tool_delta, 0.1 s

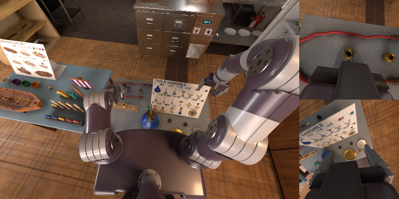R 334 535 358, 5 99 13, 92 0 -40, 94. L -219 910 640, 16 77 62, 97 0 -25, 29. Base. Camera 931, 0 87 49, 100 0 0

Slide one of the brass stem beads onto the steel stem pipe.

R500499500500500500500 L509499487500500500471 B500500500
